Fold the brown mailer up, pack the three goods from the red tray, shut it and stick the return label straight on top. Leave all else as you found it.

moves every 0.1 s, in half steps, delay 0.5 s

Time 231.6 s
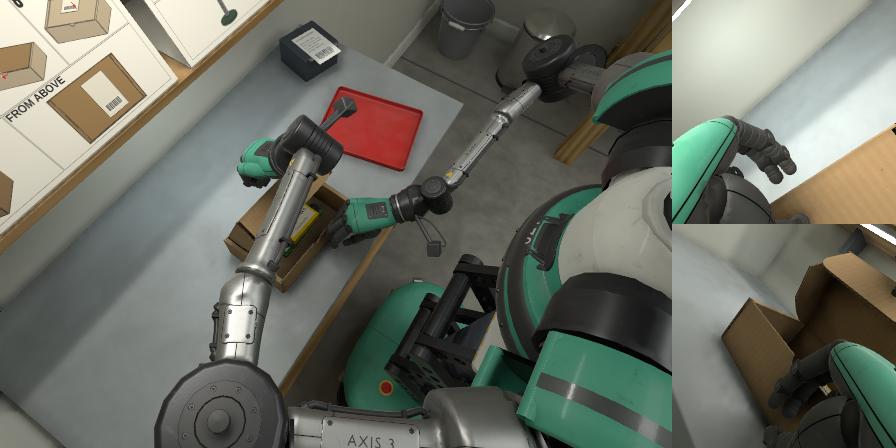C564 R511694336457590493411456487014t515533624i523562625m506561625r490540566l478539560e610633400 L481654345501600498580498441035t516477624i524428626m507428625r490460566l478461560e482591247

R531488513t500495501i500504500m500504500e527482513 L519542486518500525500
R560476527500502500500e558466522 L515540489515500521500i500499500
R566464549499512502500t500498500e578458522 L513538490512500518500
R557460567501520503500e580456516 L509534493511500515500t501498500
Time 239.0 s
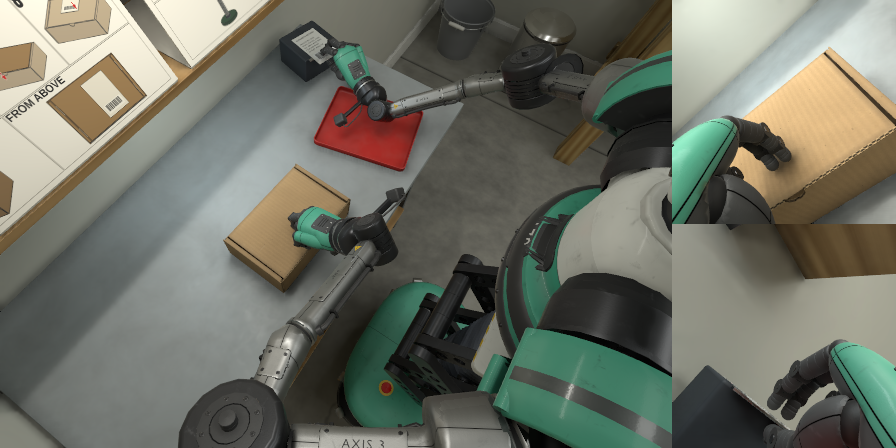C564 R503683462456546577468412535009t515535625i524560626m506559626r490540566l478539560e599635396 L500683331494600504580507441067t515494624i523413625m507413625r490460566l478461560e483606244

Rt502518492i498492496m499492495
Rt501515494i498491496r500500497l501500497
R500500500m499491495r500500497l500500498 L502498496
R500496500l500500498e502490505 L499472497
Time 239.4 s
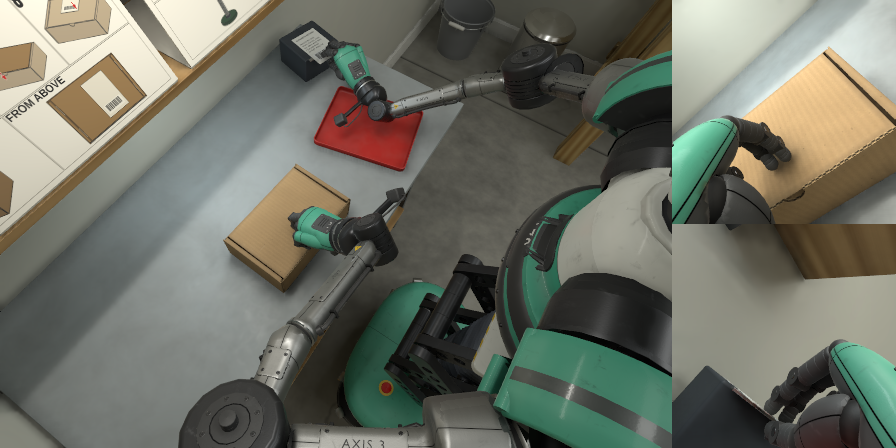C564 R503683462456546577468412535002t515538626i524555626m506554627r490540566l478539560e599635397 L500683331494600504580507441067t515494624i523413625m506412625r490460566l478461560e483606244

R501490498r500500497l500500498 L492454499499506497500t500495500i500505500m500506500
R501486498l500501498 L483458499501520498500m500506499
R502484496r500501497l500501498 L477476497500530500500t500495500i500505500m500506499e501470457
R502480496 L471484497502534501500t500496500i500505500m500505500e503472456
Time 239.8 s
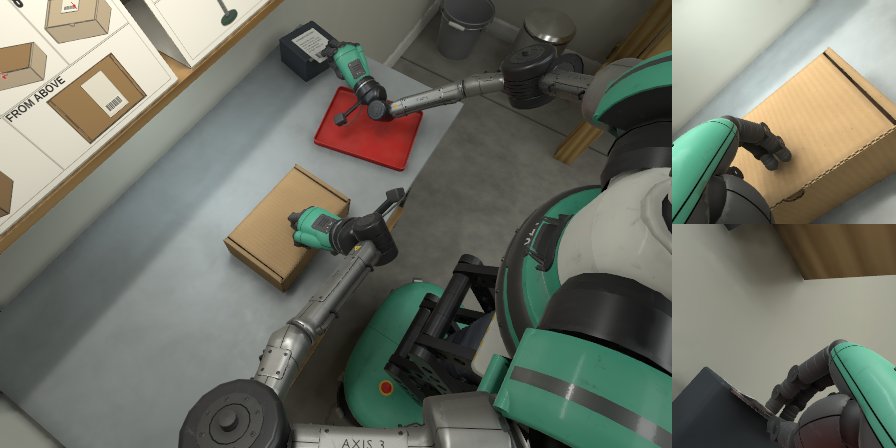C564 R503682462456546577469412534000t515542624i524555625m506554625r490540563l479539557e599635397 L500683331494600504580507441067t515494624i523413625m506412625r490460566l478461560e483606244

R502478496l500501498 L468488498502534501500t500496500i500505500m500505500e504476458
R503478499t502512495r499501499 L468490498503536499500t500496500i500505500m500505500
R503476499 L470490500501536498500t500496500i500505500m500505500
R501476498 L468490498500536500500t500496500i500505500m500505500
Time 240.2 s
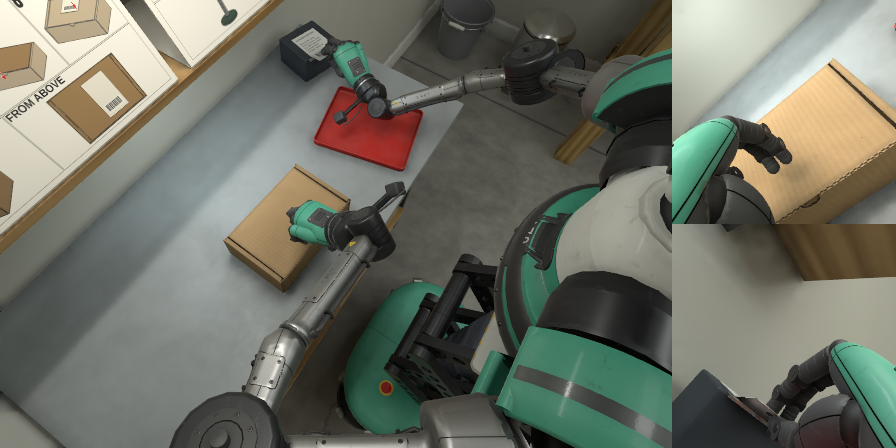C564 R503681463456546577468412535000t515542623i523554625m506553625r490540559l479540554e600633398 L498676331496600504576505435059t515491624i523416625m506417626r490460566l478461560e483602239

R501476498r500501499l500501499 L468490498502536501500t500496500i500505500m500505500
R503476497 L467490497503534499500t500496500i500505500m500505500e505472483
R503476497 L468490498503534499500t500496500i500505500m500505500e503466493
R503476497 L468490498502536501500t500495500i500505500m500505500e503476499
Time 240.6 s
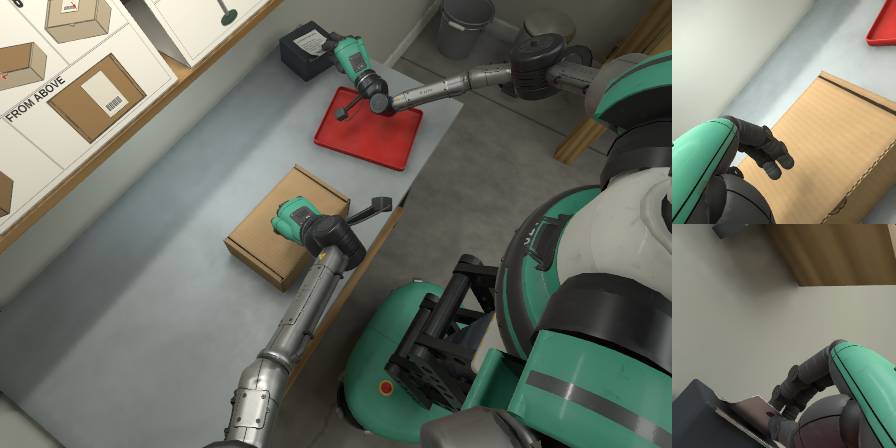C564 R504677462456546577468412535000t515543623i523554625m506553624r490541557l478541552e602631400 L492674330497600505557506418048t515486624i523422625m506424625r490460566l478461560e484597231

R504476495500498500500 L468492498500536500500t500495500i500505500m500505500e501484503
R507468494 L468488500500536500500t500495500i500505500m500505500e500496500
R511472489 L468490498502536501500t500495500i500505500m500505500
R511470489 L468490498503536499500t500495500i500505500m500505500
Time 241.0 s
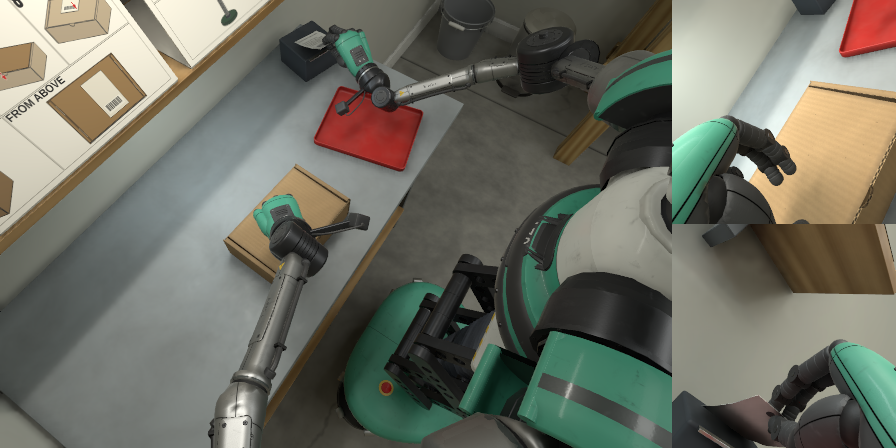C564 R504672461456546577468412535000t515543623i523554625m506553624r490542556l478542551e605629401 L485672330498600507534507406037t515481624i523429625m506430625r490460566l478461560e485592226

R511466489 L468488500503538499500t500495500i500505500m500505500
R510470487 L470490498503538499500t500495500i500505500m500505500
R512472488 L470490498502538501500t500495500i500505500m500505500
R512472488e517482507 L470490498502536501500t500495500i500505500m500505500
